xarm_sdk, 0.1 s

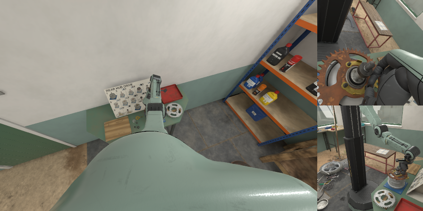R 621 -78 145, 7 -6 -100, -67 74 -9, 0, tips 22 41 129, 25 68 131, 8 53 81, -13 49 72. Base. Head -14 58. Camera 98 -17 993, 52 -13 -85, -24 -97 0
arm.set_servo_cartesian([620.5, -77.8, 145.2, -175.1, 0.7, -137.6])
arm.set_gripper_position(2)
arm.move_thumb(22.4, 41.0, 129.2)
arm.move_index(25.0, 68.2, 130.5)
arm.move_middle(7.8, 52.6, 80.7)
arm.move_ring(-13.2, 48.6, 72.1)
base.move(0.0, 0.0, 0.0)
head.move(-13.9, 57.7)

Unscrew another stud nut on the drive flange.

arm.set_servo_cartesian([619.8, -76.5, 145.1, -175.2, 0.0, -131.6])
arm.set_gripper_position(0)
arm.move_thumb(23.1, 51.0, 124.8)
arm.move_index(26.4, 60.0, 125.7)
arm.move_middle(7.8, 52.6, 77.7)
arm.move_ring(-13.2, 49.6, 69.1)
